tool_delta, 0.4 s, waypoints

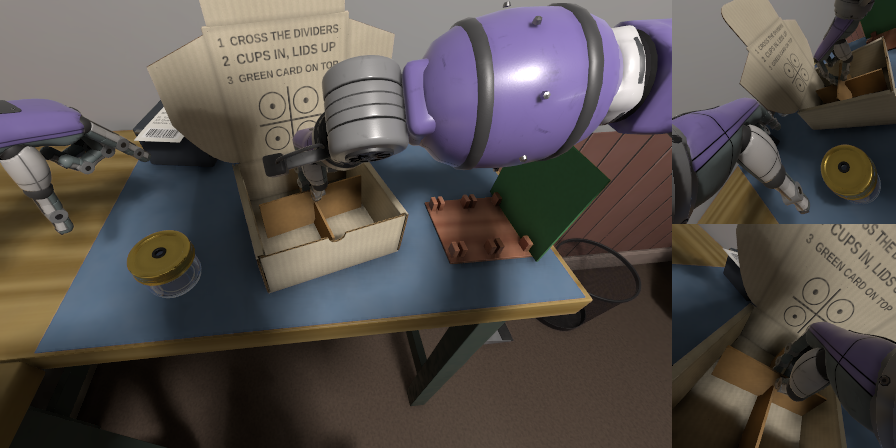R -33 314 348, -3 100 9, -35 -9 93, 1, tips 15 40 123, 26 54 125, 7 57 126, -10 43 55. L -277 242 275, 4 98 21, -50 21 -84, 72, tips 15 12 123, 16 -105 124, 6 -43 75, -10 -40 66. Base. Camera 394, 0 75 67, 100 0 0

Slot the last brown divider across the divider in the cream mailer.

R500500498501501500519t500487502i499508500m499506499r500498506 L499500499500500500499t500500500i500500500m500500500r500500500
